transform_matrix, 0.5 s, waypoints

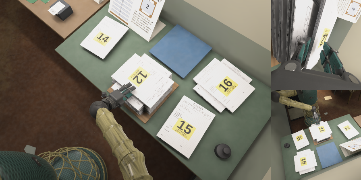R 776 -80 171, 84 0 -54, 54 0 84, 41. Base. Camera 568 -405 1160, 22 28 -93, 67 -74 -7
matrix: 0.001 0.538 0.843 0.776 1.000 -0.003 0.001 -0.080 0.003 0.843 -0.538 0.171; gripper: 0.041
base: 0.000 0.000 0.000

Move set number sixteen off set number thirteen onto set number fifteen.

matrix: 0.001 0.538 0.843 0.731 1.000 -0.003 0.000 -0.080 0.003 0.843 -0.538 0.193; gripper: 0.060
